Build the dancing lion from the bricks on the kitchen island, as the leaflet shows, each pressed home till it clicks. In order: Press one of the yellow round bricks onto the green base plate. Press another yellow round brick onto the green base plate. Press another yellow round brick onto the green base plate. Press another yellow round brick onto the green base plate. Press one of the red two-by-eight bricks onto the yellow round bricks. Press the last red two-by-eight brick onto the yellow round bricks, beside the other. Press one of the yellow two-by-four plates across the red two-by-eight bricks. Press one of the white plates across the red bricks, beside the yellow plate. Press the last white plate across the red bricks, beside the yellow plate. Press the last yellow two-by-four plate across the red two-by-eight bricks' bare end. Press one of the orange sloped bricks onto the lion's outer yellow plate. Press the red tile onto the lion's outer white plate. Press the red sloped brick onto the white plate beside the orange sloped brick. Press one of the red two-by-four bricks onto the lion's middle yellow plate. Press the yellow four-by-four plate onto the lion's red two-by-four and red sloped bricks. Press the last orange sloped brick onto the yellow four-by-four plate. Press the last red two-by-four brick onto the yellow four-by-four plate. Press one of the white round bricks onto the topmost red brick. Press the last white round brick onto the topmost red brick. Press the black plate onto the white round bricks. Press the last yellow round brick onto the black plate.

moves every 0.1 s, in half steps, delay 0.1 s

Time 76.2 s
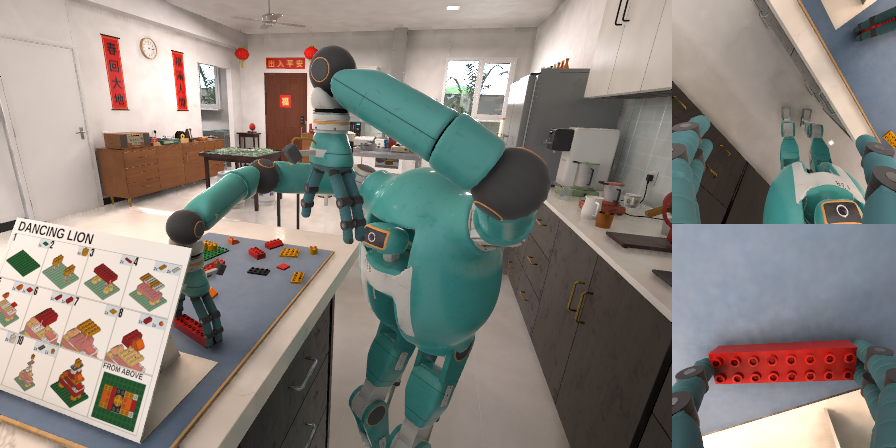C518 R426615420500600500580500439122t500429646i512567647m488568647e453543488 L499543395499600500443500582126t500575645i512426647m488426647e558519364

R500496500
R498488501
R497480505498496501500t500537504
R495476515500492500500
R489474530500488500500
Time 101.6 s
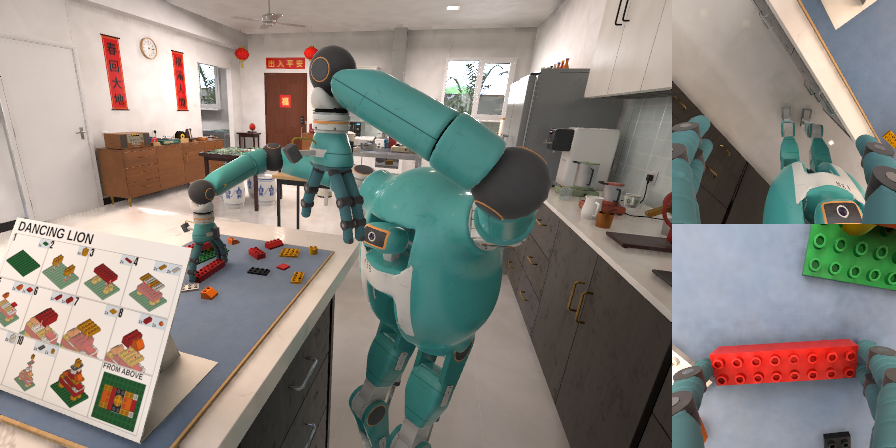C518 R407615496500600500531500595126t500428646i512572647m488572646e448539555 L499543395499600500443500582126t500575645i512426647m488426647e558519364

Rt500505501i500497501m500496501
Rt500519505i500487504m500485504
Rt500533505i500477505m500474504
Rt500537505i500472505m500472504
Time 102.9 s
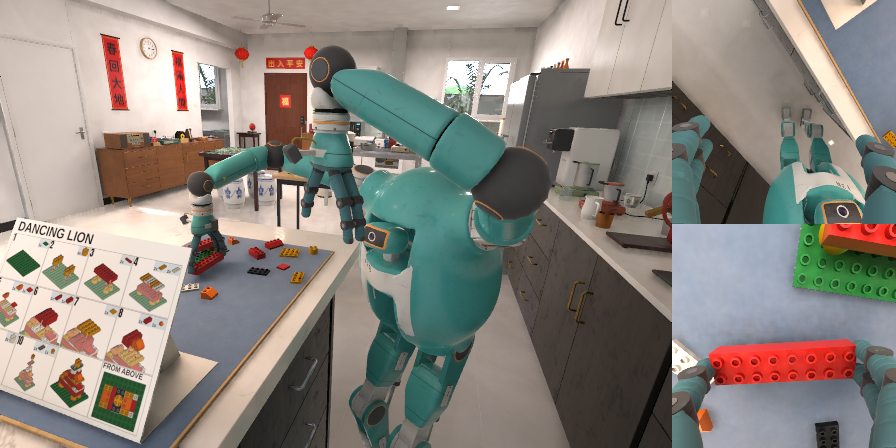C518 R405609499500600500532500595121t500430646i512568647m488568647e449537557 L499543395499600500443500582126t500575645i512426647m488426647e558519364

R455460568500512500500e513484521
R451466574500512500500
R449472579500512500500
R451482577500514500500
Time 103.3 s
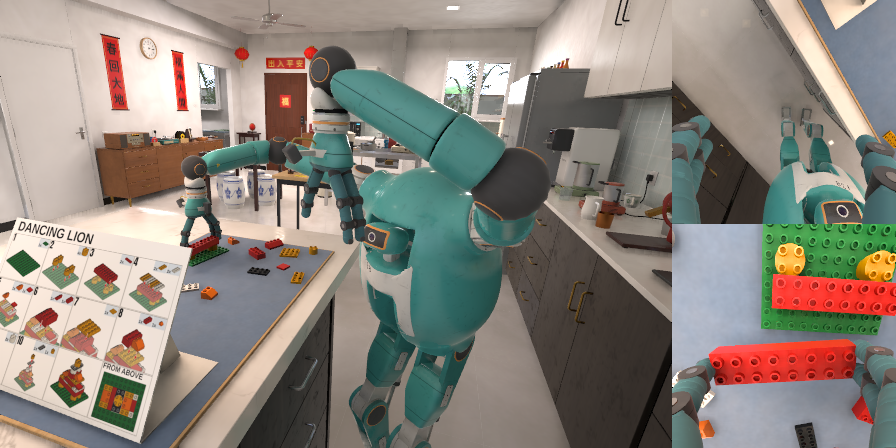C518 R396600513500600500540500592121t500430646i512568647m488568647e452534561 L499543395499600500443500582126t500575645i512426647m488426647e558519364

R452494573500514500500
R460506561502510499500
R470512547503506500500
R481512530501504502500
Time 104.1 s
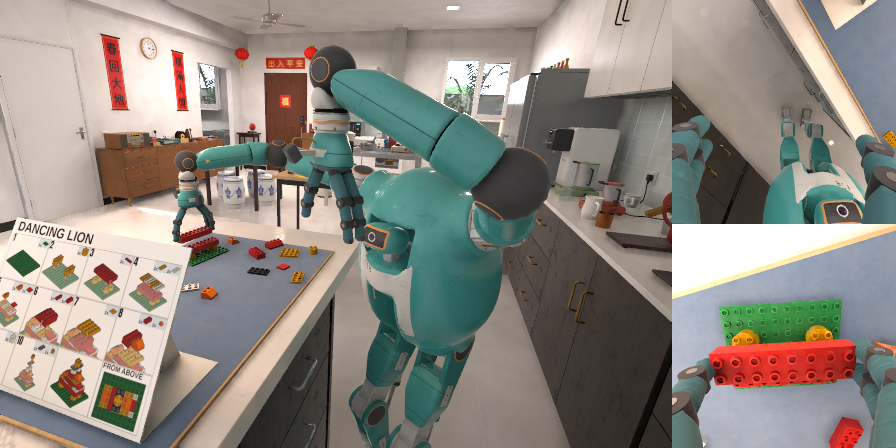C518 R383600533500600500550500587121t500430646i512568647m488568647e451537562 L499543395499600500443500582126t500575645i512426647m488426647e558519364

hold
R497504500
R496510501500502503500
R496516501
R496522501
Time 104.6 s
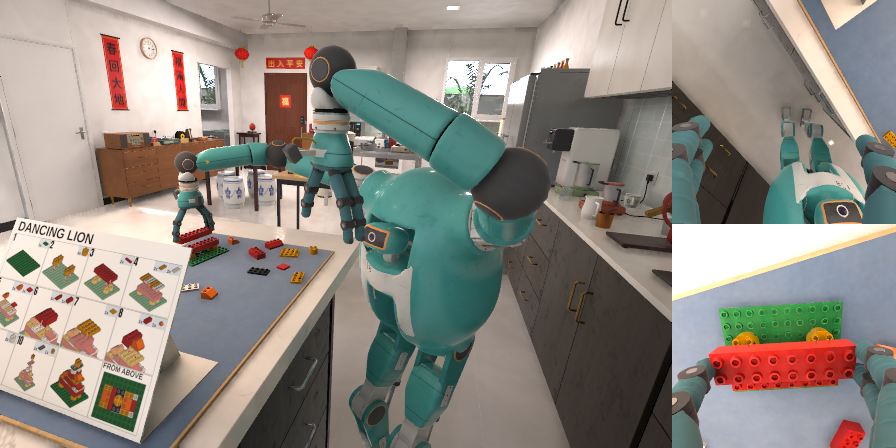C518 R382601533499600500550500586121t500430646i512568647m488568647e451537562 L499543395499600500443500582126t500575645i512426647m488426647e558519364

R499524498
R502522499
R502514499
R502508499
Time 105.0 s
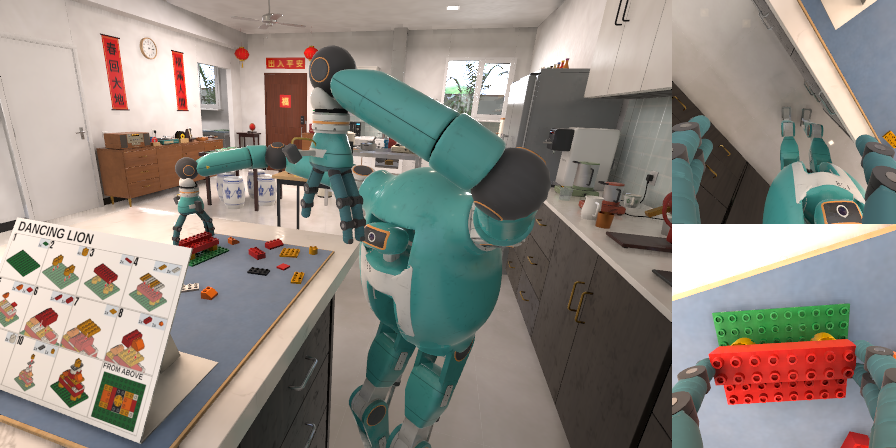C518 R382606534499600500551501586121t500430646i512568647m488568647e451539562 L499543395499600500443500582126t500575645i512426647m488426647e558519364

hold
hold
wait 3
R500500500500500503500
hold
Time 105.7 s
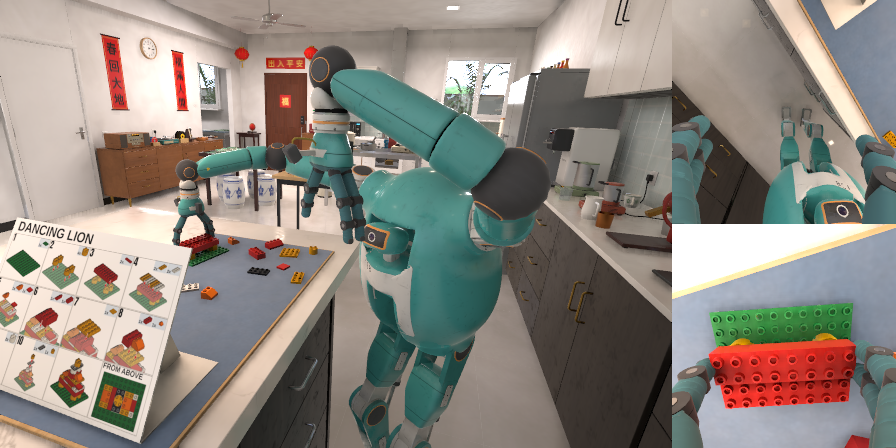C518 R382607533499600500551501586121t500430646i512568647m488568647e451539562 L499543395499600500443500582126t500575645i512426647m488426647e558519364

R500504500
R502506499501498502500
R502512499
R501516502
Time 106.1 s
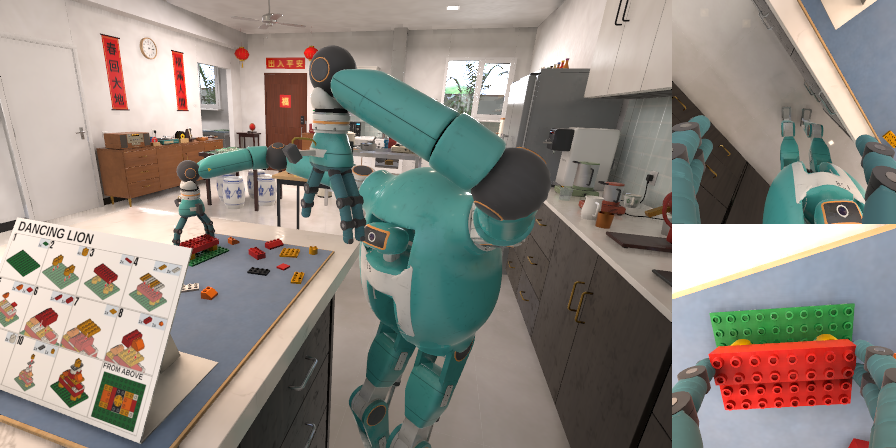C518 R382608533497600500550501586122t500430646i512568647m488568647e451539563 L499543395499600500443500582126t500575645i512426647m488426647e558519364

R501524502
R501532502
R501538502
R501540502
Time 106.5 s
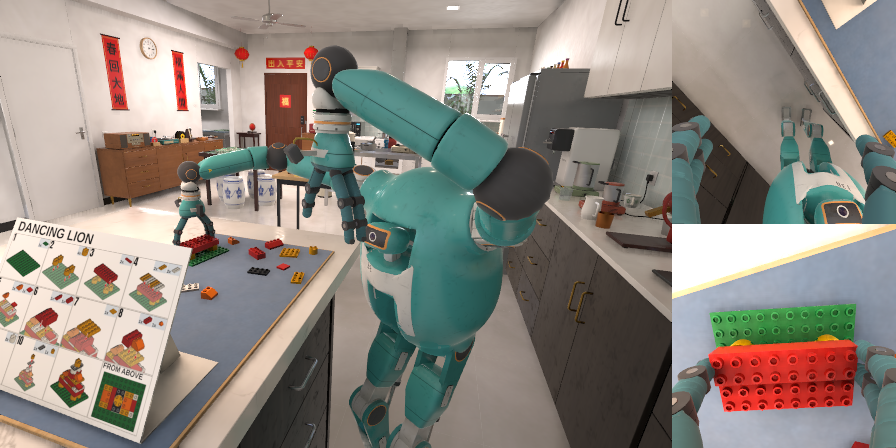C518 R382608533496600501550502586122t500430646i512569647m488569647e451539563 L499543395499600500443500582126t500575645i512426647m488426647e558519364

hold
R501530504
R501520504
R501510504
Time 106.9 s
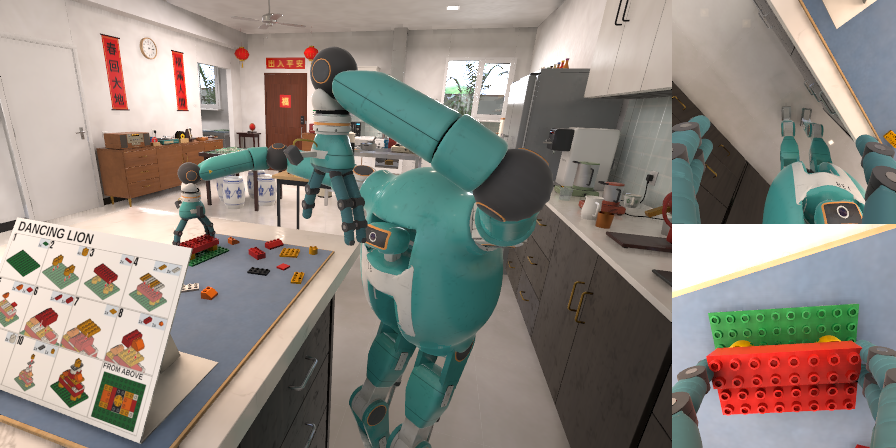C518 R382609533496600500550502586122t500431646i512569646m488570646e451540563 L499543394499600500443500582126t500575645i512426647m488426647e558519364

R500504503
hold
R501502502
R501502502500500500500
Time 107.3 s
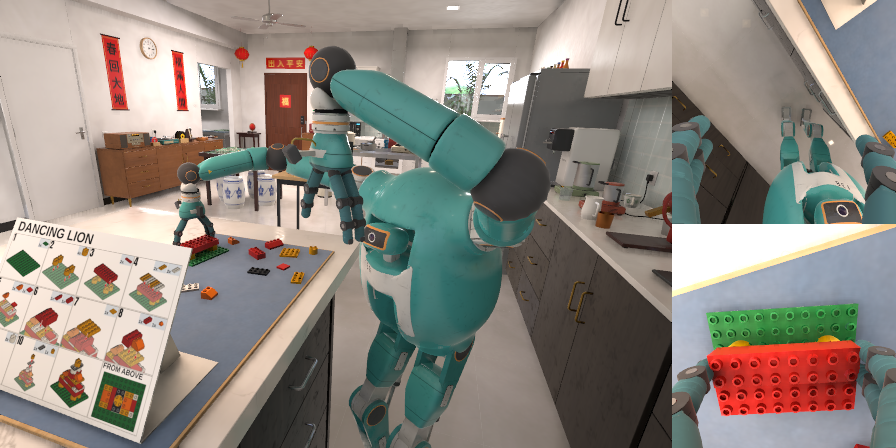C518 R382610533497600500550501587122t500430646i512569647m488569647e451540563 L499543395499600500443500582126t500575645i512426647m488426647e558519364

hold
hold
R500506503
R498510501
R500518500
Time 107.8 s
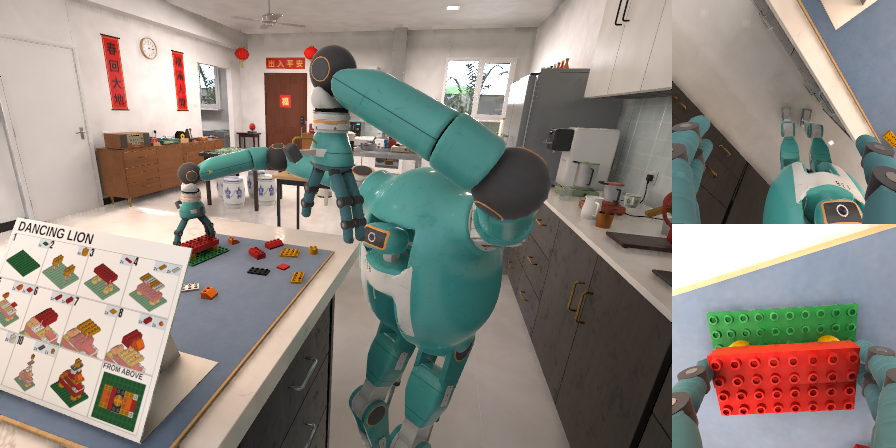C518 R382610533496600500550502587122t500430646i512569647m488569647e452540563 L499543395499600500443500582126t500575645i512426647m488426647e558519364

R501524502
R501532502
R501536502
R501536502e496506495
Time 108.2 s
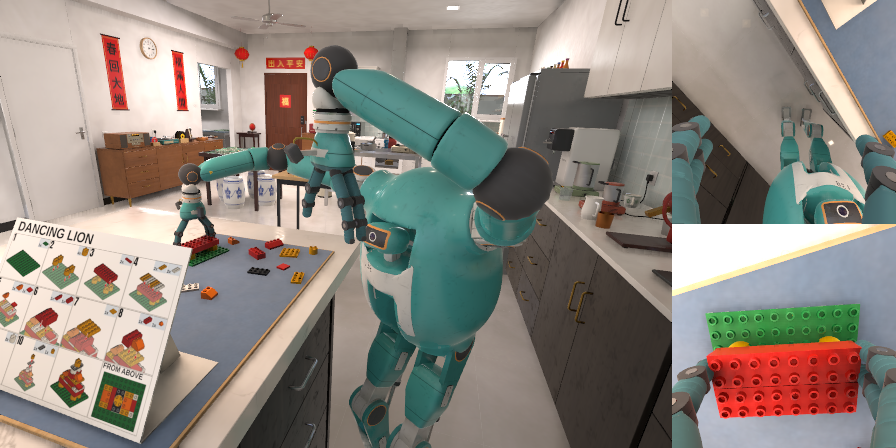C518 R382610533496600500550502586122t500431646i512569646m488570646e452540563 L499543395499600500443500582126t500575645i512426647m488426647e558519364

R500538503e498502494
R500532503e497506497
R501526502
R501518502
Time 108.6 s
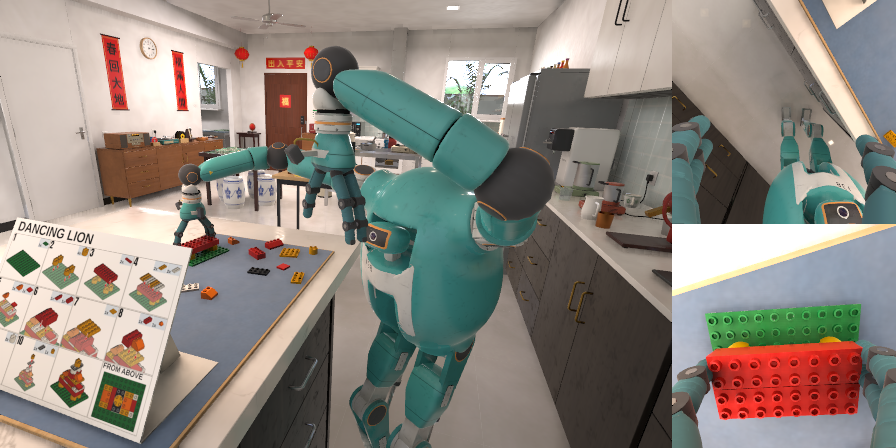C518 R382611533495600500550502586122t500431646i512570646m488570646e451539563 L500543394499600500443500582126t500575645i512426647m488426647e558519364

R501510502
R501506502
hold
hold
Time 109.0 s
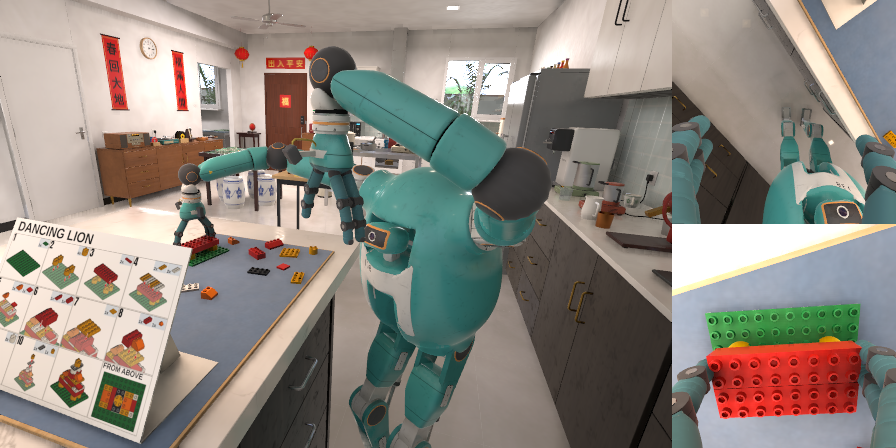C518 R382610533496600500550502586122t500431646i512569647m488570647e452539563 L499543395499600500443500582126t500575645i512426647m488426647e558519364

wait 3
R500506500t500518504i500485504m500485504
Rt500501500i500500501m500500501
R500504500t500499500i500501500m500501500
R501502502t500498500i500502500m500502500
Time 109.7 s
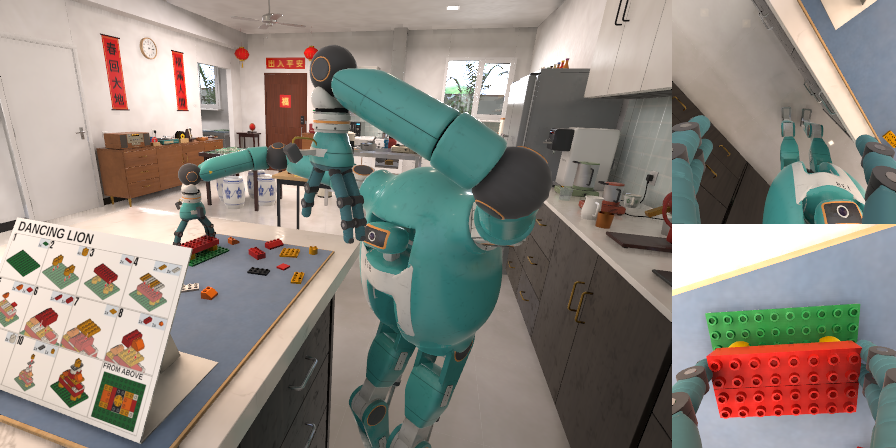C518 R382610533496600500550502586125t500429645i512571646m488572646e452539563 L499543395499600500443500582126t500575645i512426647m488426647e558519364

R500498500t500497501i500503500m500503500
R500494500t500493498i500507497m500507497
R502482499t500493497i500506498m500505498
R506470498t500503500i500494501m500494501
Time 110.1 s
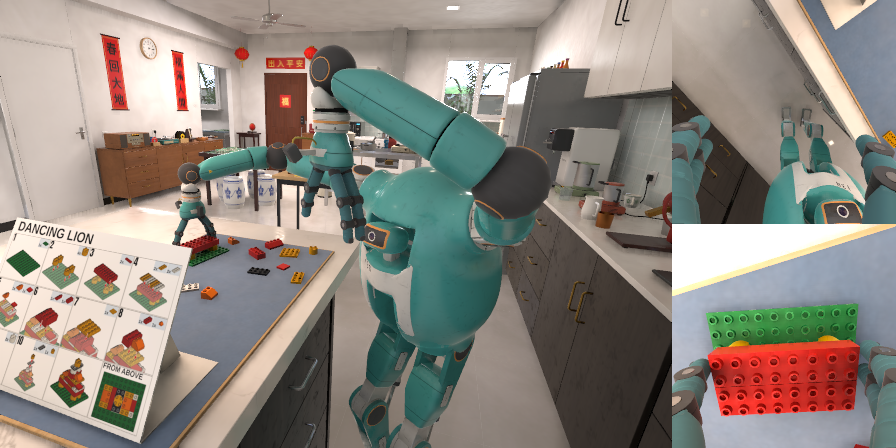C518 R383609533496600500550501587126t500423645i512576645m488576645e452539563 L499543395499600500443500582126t500575645i512426647m488426647e558519364

R520468493500496500500t500515502i500490502m500489502
R539472487500492500500t500516502i500490502m500491502
R560482477500486497500t500512500i500488500m500487500
R579494469500482497500t500507500i500488500m500488500
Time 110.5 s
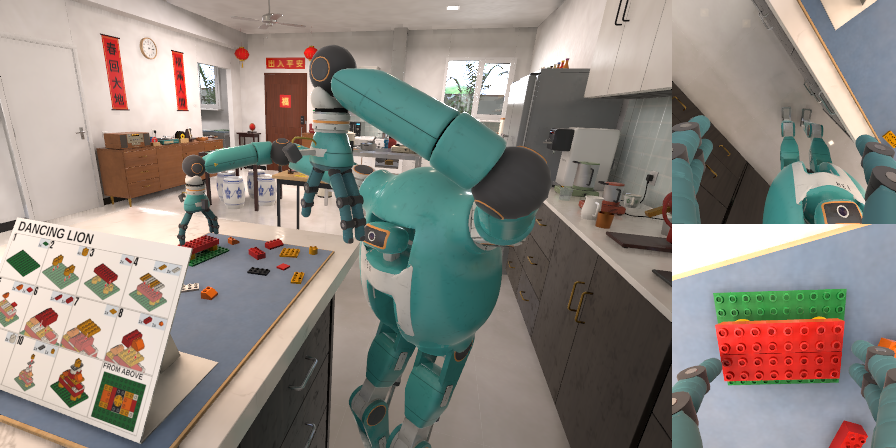C518 R389602531496600500546502589114t500436646i512567647m488567647e454536567 L499543395499600500443500582126t500575645i512426647m488426647e558519364

R592504465500480497500t500505500i500488500m500488500
R599508465500480497500t500504500i500488500m500488500
R602512462500478497500t500504500i500488500m500488500
R603512461500478497500t500506500i500488500m500488500
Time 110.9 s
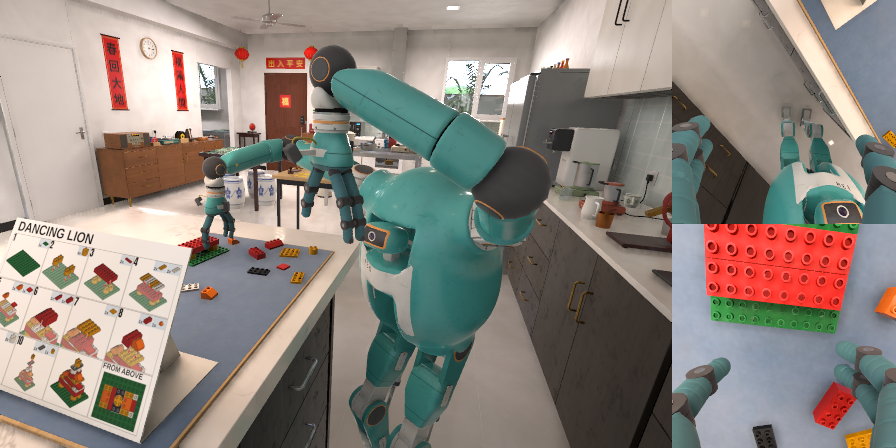C518 R409603523497600500533500595093t500442646i512552647m488552647e461533575 L499543395499600500443500582126t500575645i512426647m488426647e558519364

R602512462499478496500t500508500i500488500m500488500
R599512465499478496500t500509500i500488500m500489500
R589510468500480497500t500509500i500495500m500495500
R576508471500484497500t500509500i500495500m500495500
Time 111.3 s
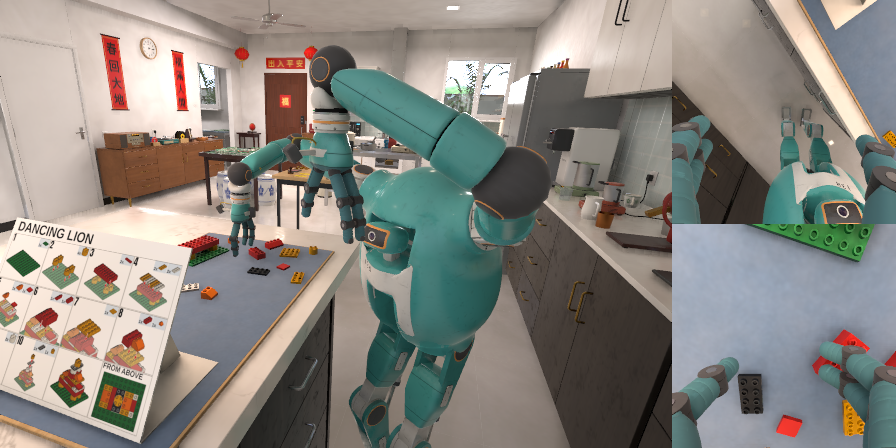C518 R431605515499600500516500599070t500451646i512538647m488538647e465532579 L499543395499600500443500582126t500575645i512426647m488426647e558519364

R554506480500488497500t500509500
R534504487499492498500t500509500
R516502494t500506499i500493499m500493499
Rt500502500i500499500m500499500
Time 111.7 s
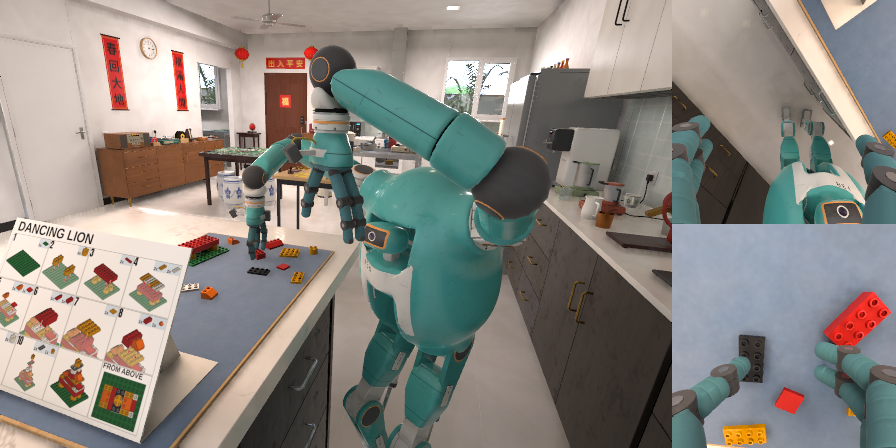C518 R441606511499600500508500600056t500462646i512535647m488535647e465532580 L499543395499600500443500582126t500575645i512426647m488426647e558519364

Rt500501500i500501500m500501500
hold
hold
B498504500
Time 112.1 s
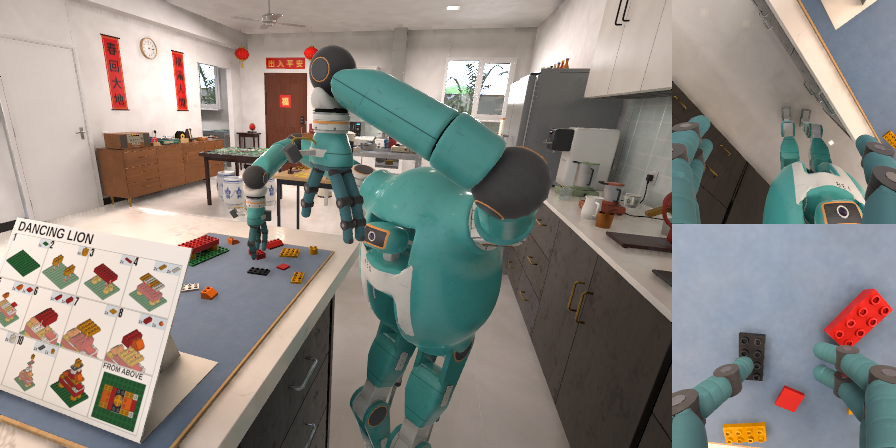C518 R442606511500600500508500600054t500463646i512534646m488534646e465532580 L499543395499600500443500582126t500575645i512426647m488426647e558519364

B495510500
B491517501
B488523501
B485527501
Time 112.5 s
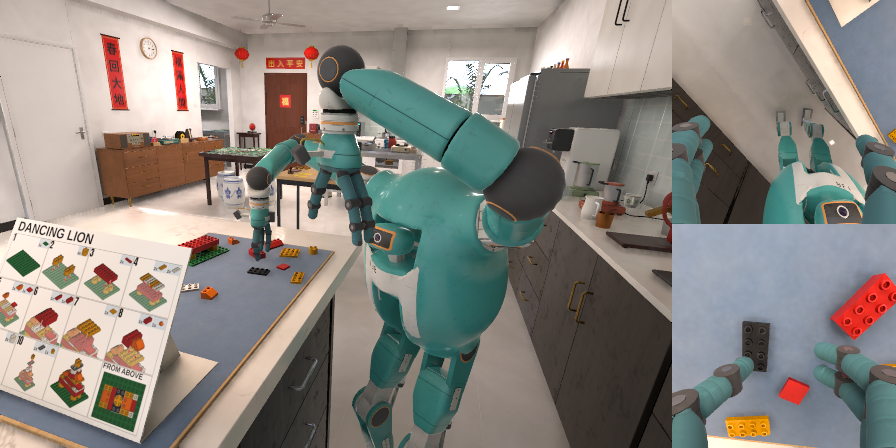C518 R446607508500600500508500600054t500464646i512535646m488535646e469532578 L504543392499600500443500582126t500575645i512426647m488426647e562519362

B483531501
B482533501
R502500499 B482534501
B483532501
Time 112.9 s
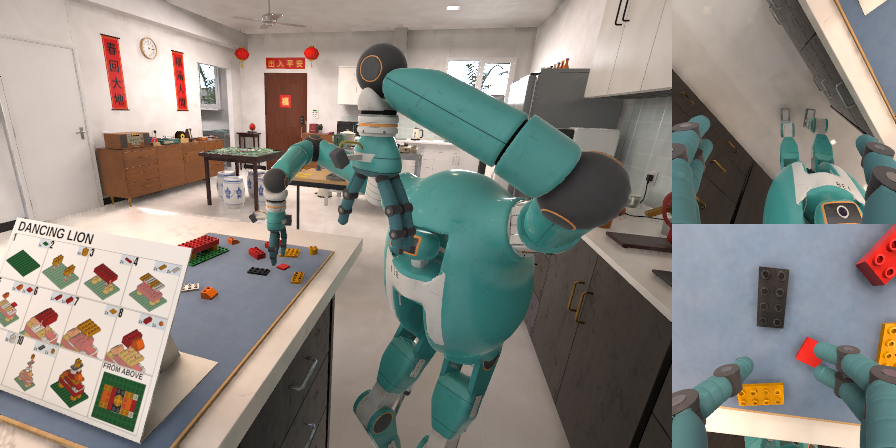C518 R460606501500600500508500600054t500464646i512535646m488535646e482532571 L518543385499600500443500582126t500575645i512426647m488426647e576519355

B484530501
B486526500
B489521500
B492515501
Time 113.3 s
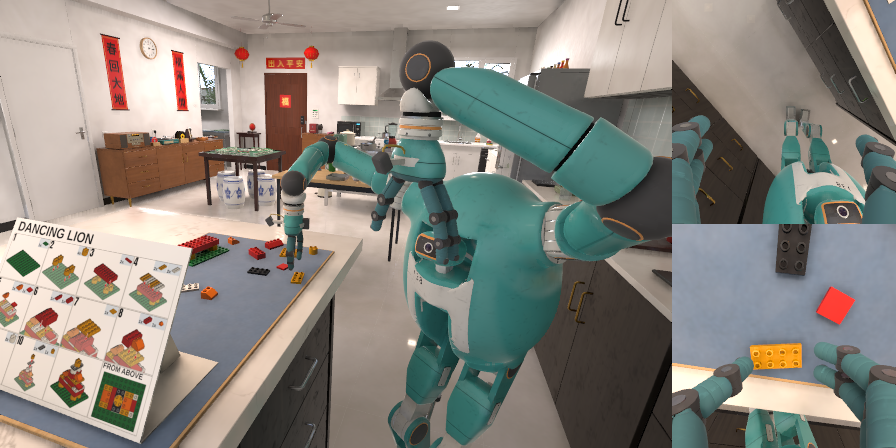C518 R473606494499600500508500600054t500464646i512535646m488535646e495532563 L532543378499600500443500582126t500575645i512426647m488426647e590519348

B495508501
hold
hold
hold
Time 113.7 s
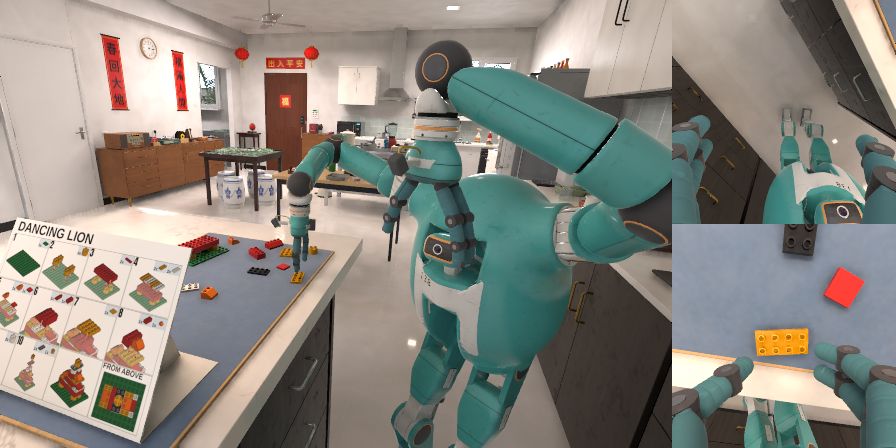C518 R477606492499600500508500600054t500464646i512535646m488535646e499532561 L535543377499600500443500582126t500575645i512426647m488426647e594519346

hold
hold
hold
hold
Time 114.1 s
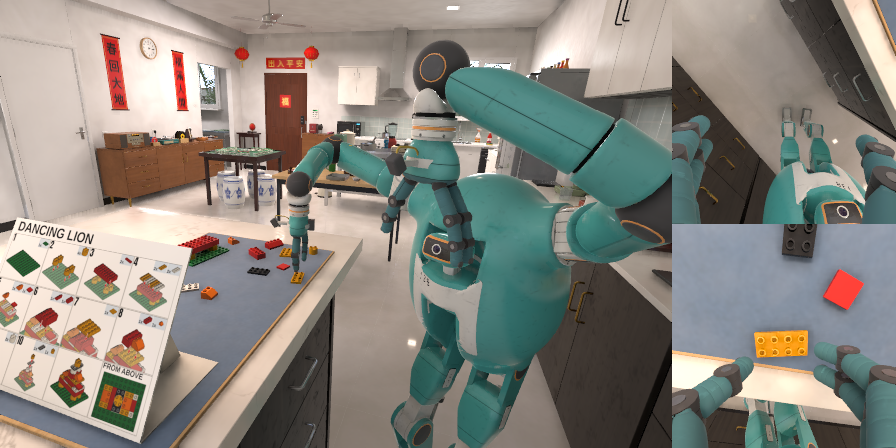C518 R476606492500600500508500600054t500464646i512535646m488535646e499532561 L535543377499600500443500582126t500575645i512426647m488426647e594519346

hold
R499506498
R499514498500502500500
R497524497
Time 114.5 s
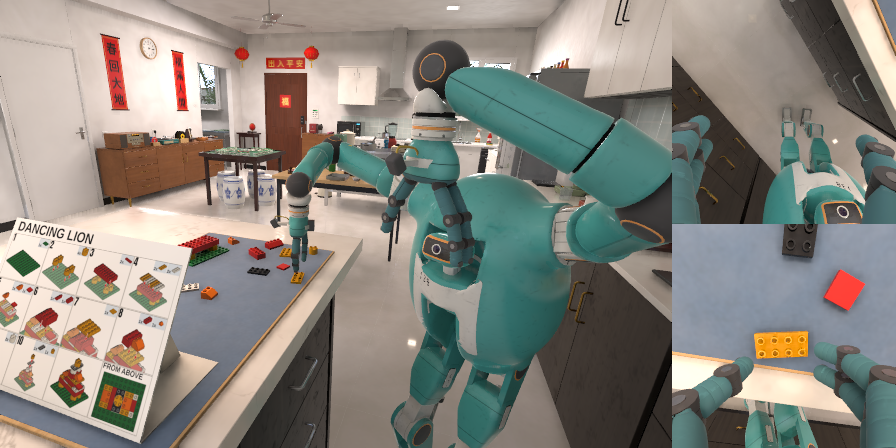C518 R476607492500600500508500600054t500464646i512535646m488535646e499532561 L535543377499600500443500582126t500575645i512426647m488426647e594519346

R497528497500502500500
R499530498
R500526500t500504500i500496500m500496500
R500518500t500505500i500495500m500495500
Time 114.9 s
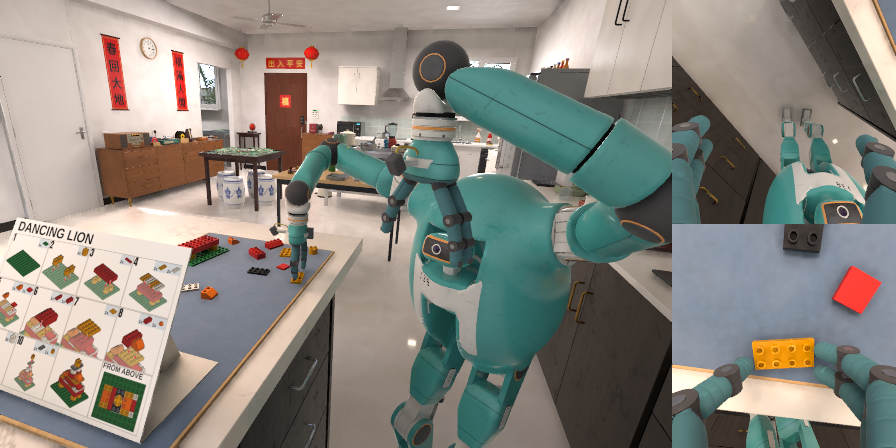C518 R476613491500600500509500600054t500464646i512535646m488535646e497533560 L534543377499600500443500582126t500575645i512426647m488426647e594519346

Rt500505500
R500502500t500505500i500495500m500495500
Rt500506500i500495500m500495500
Rt500506500i500495500m500495500
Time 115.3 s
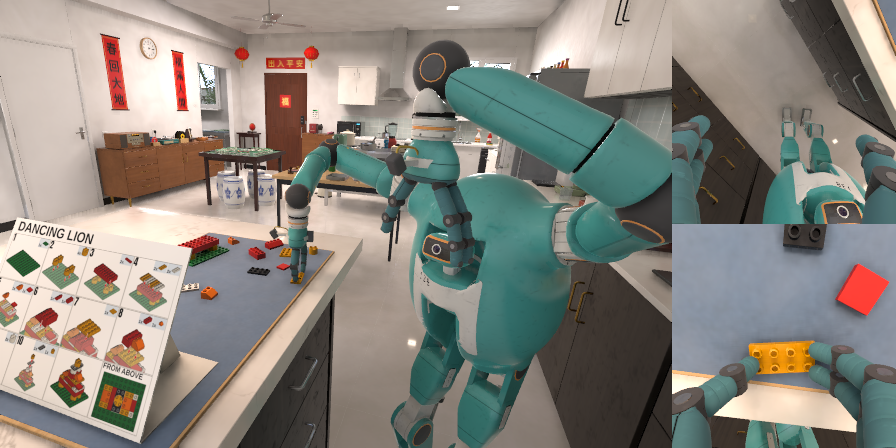C518 R476615491500600500509500600043t500469646i512529647m488530647e497534559 L535543377499600500443500582126t500575645i512426647m488426647e594519346

Rt500506500i500495500m500495500
Rt500506500i500495500m500495500
Rt500501500i500499500m500495500
Rt500503499m500499499
Rt500509497i500494498m500494498
Rt500516495i500489497m500489497
Rt500520493i500485496m500485496
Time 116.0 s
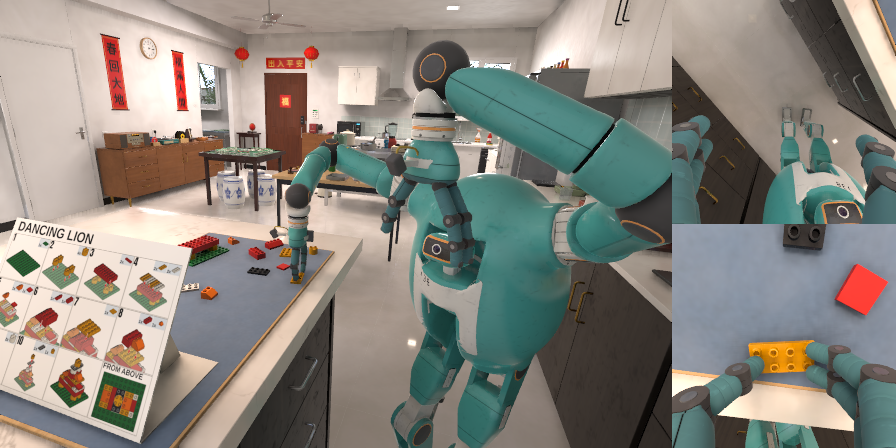C518 R476615491500600500509500600037t500474646i512528647m488528647e497534559 L535543377499600500443500582126t500575645i512426647m488426647e594519346

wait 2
R500500500
R500496500
R500490500
R497482503
R492476507500496500500
R483474514502488499500
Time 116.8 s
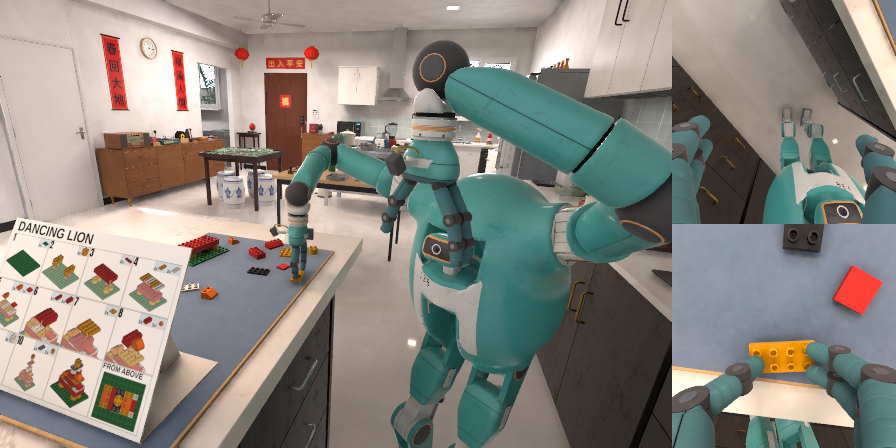C518 R475613492500600500509500600037t500474646i512528647m488528647e498533560 L535543377499600500443500582126t500575645i512426647m488426647e594519346

R474474522502482499500
R462480530500474500500
R456484538500468500500
R452488542500466500500
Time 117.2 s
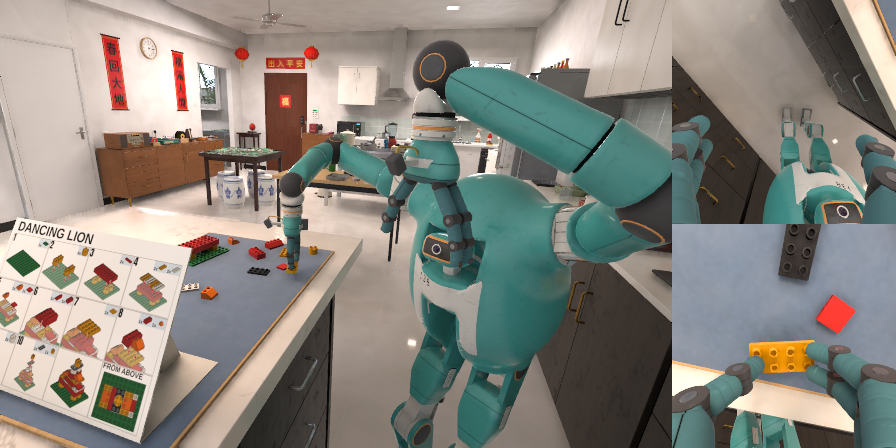C518 R470607496500600500496500600037t500474646i512528647m488528647e500532562 L535543377499600500443500582126t500575645i512426647m488426647e594519346

R452490542500464500500
R450492543502464499500
R449490545502464499500
R450490543500464500500
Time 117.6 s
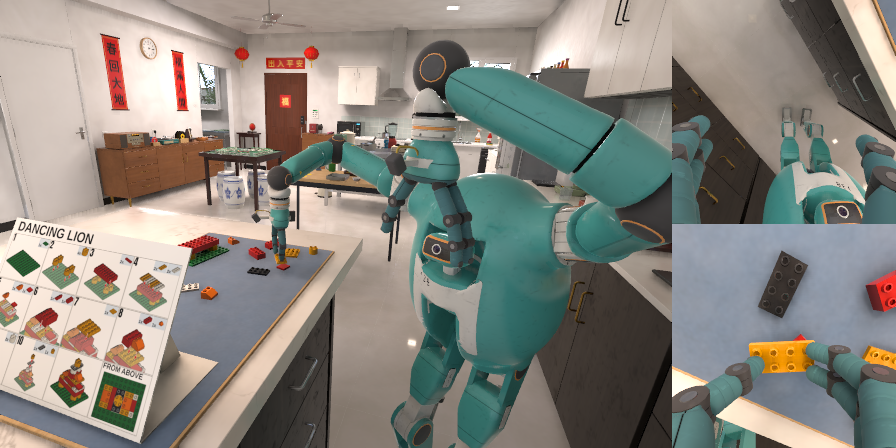C518 R459605506500600500470500595037t500474646i512528647m488528647e502532565 L535543377499600500443500582126t500575645i512426647m488426647e594519346

R450490543500464500500
R450490543500464500500
R450490543500464500500
R450490543500464500500
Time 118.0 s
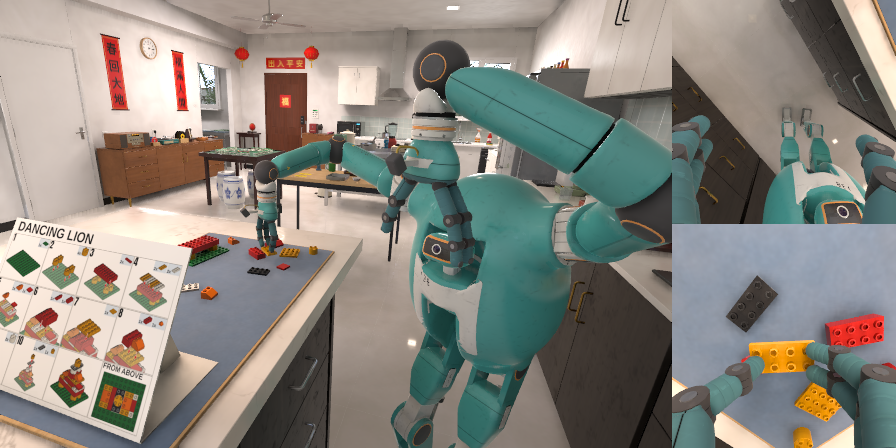C518 R448602515500600500445500584037t500474646i512528647m488528647e503532565 L535543377499600500443500582126t500575645i512426647m488426647e594519346

R450492543502462499500
R450492543502462499500
R449490542500464500500
R450488540500464500500
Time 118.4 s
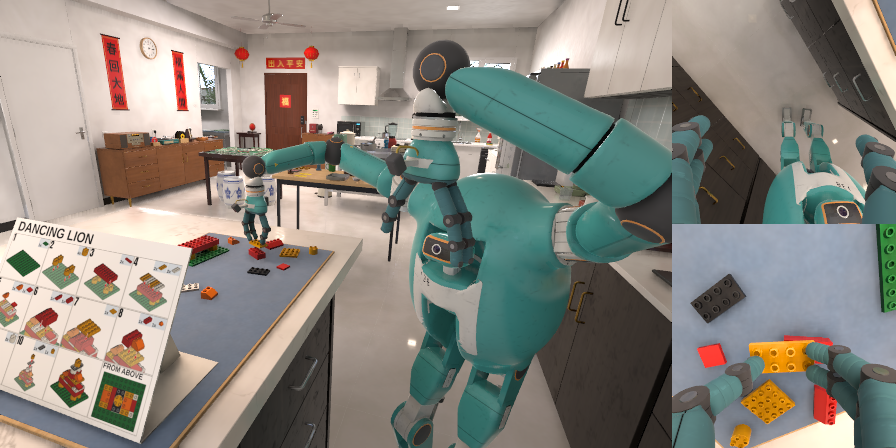C518 R437600525501600500424501566037t500474646i512528647m488528647e501533563 L535543377499600500443500582126t500575645i512426647m488426647e594519346

R453490541501464502500e483502483
R458492537501468502500e483500483
R464492531500474500500e484502482
R474500522502482499500
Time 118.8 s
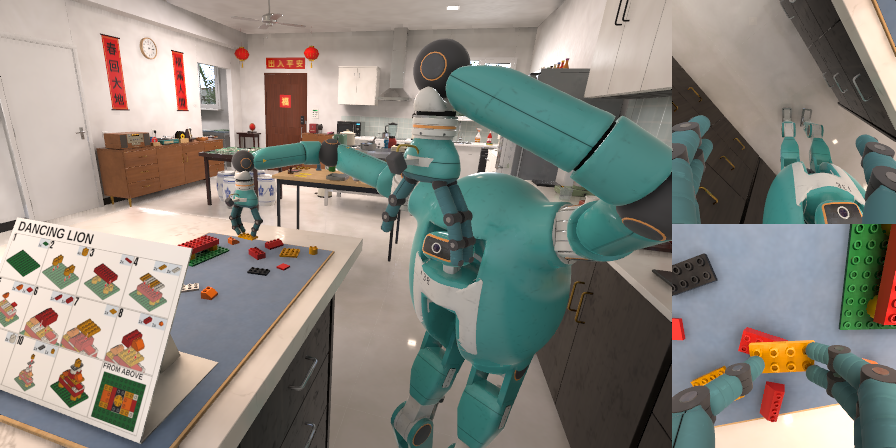C518 R427598534500600500410500544037t500474646i512528647m488528647e497534560 L535542377499600499443500582126t500575645i512426647m488426647e595518347

R482494513501488502500
R492496507
R500500503500498500500
hold
